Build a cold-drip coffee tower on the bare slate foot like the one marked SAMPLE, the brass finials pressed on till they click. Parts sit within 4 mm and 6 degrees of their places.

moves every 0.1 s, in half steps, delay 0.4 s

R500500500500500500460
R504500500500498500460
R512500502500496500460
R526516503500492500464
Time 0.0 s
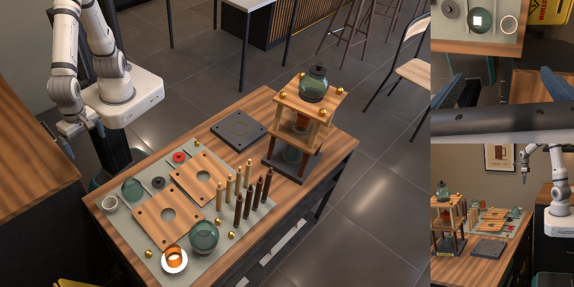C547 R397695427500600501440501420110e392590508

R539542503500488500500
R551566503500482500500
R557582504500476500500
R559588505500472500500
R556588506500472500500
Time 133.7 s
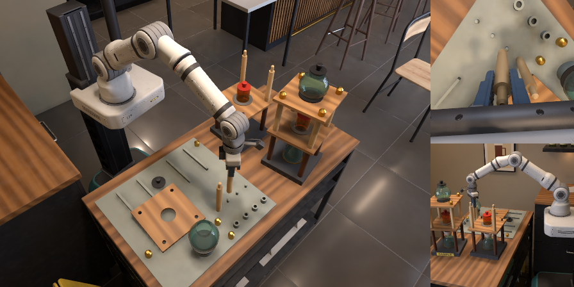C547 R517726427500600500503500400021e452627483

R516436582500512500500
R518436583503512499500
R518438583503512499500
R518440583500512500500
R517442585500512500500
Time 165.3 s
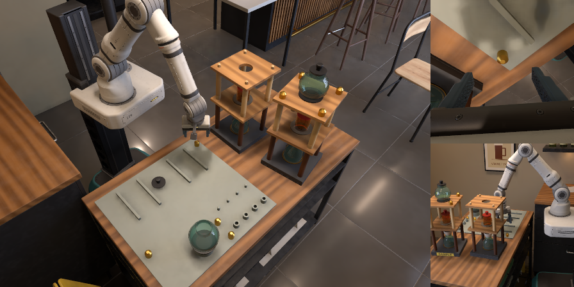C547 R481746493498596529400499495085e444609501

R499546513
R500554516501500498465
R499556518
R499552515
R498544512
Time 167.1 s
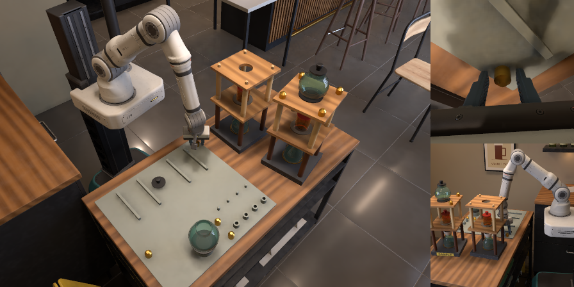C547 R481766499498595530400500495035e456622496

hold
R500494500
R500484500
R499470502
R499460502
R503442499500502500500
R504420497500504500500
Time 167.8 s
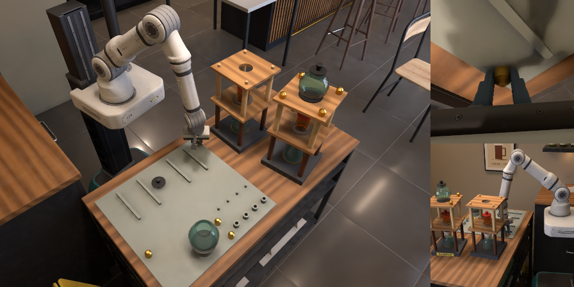C547 R481766499498595530400500495023e456621497

R508404498500506500500
R513396498500508500500
R518392496500510500500
R522392494500510500500
R526394494502510501500
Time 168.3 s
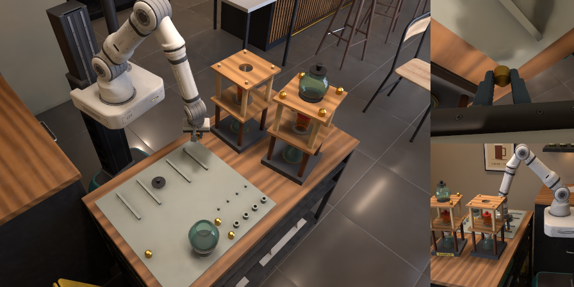C547 R481755499498595530400500496023e448612501

R532396492502512501500
R536396492500512500500
R538396493500512500500
R542398494500512500500
R546402491500512500500
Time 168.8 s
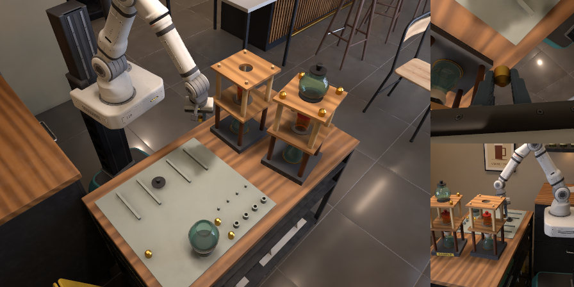C547 R486724498501596530400500505023e432598512

R550404493500512500500
R553404495502512501500
R558406498502512501500
R562410500500514500500
R567414503501514498500
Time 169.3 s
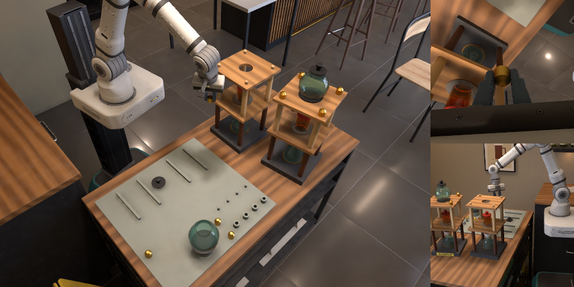C547 R498696496504596529401500517023e424593518

R571418507501512498500
R578426516500510500500
R585436524500512500500
R591450534501512498500
R592466544501510498500
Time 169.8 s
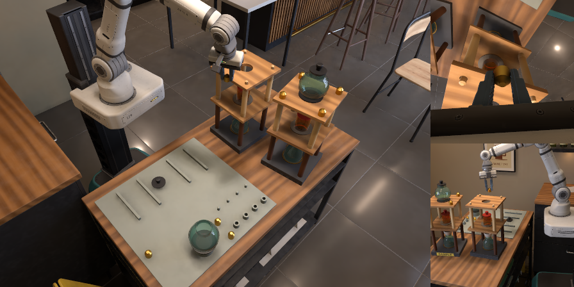C547 R514671496508596529404499529023e427594518

R590484552500510500500
R585502561500510500500
R573514558501508498500
R557518550501506498500
R540516536
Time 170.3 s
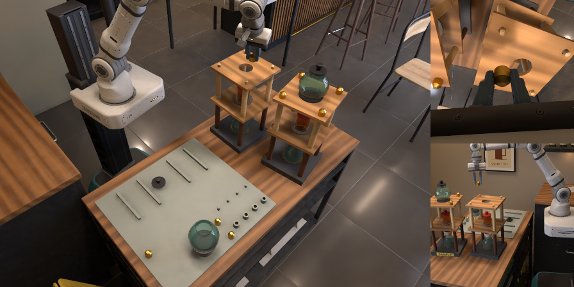C547 R537655503510596528408499538023e443602518

R526512523501502498500
R514506512
hold
hold
hold
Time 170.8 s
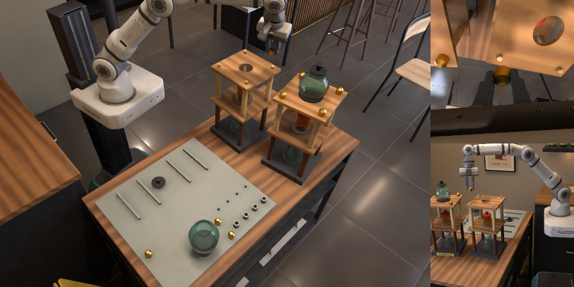C547 R555658517512596527410499544023e457612521

R501508503
R502520508
R505538512
R506548515498500499500
R505548512
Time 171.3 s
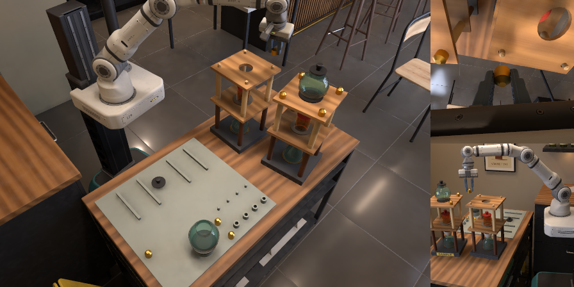C547 R556659519513595527411499545023e458613522

R502540505
R499528502
R500518500
R500514500
R500516500
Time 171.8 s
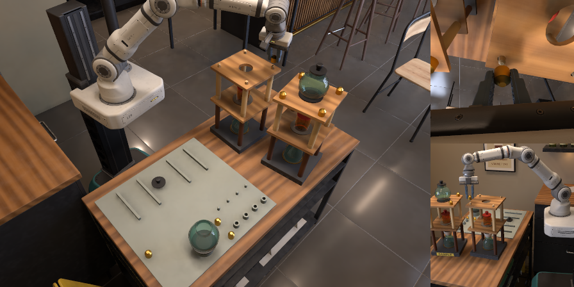C547 R558669522513596526411500545023e458613523

R498518499
R500516500
R500508500
hold
hold
